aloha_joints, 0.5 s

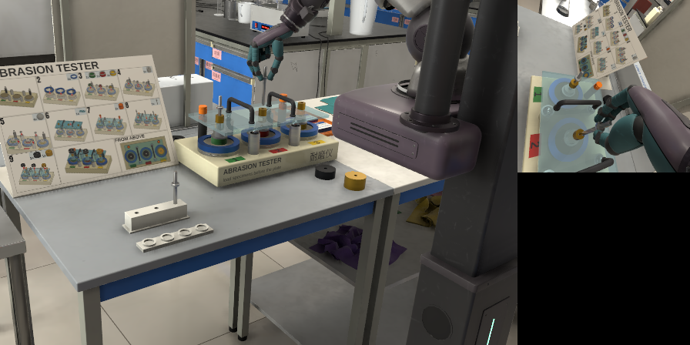R joints -14 52 -43 90 -99 -67 63, 591 -21 243, -1 1 -100, 57 82 0, 10, tips 14 32 124, 24 57 126, 6 57 125, -11 43 56, -22 42 51. Torso joints 868. Base. Camera -577 876 584, 73 -56 -39, -59 -81 6
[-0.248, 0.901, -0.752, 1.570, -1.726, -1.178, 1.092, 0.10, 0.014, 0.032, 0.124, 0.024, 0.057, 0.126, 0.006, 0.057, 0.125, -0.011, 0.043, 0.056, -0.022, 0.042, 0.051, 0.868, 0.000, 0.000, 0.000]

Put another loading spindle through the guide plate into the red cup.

[-0.242, 0.919, -0.741, 1.576, -1.708, -1.167, 1.070, 0.00, 0.016, 0.045, 0.120, 0.022, 0.048, 0.123, 0.006, 0.052, 0.122, -0.011, 0.043, 0.056, -0.021, 0.041, 0.051, 0.868, 0.000, 0.000, 0.000]
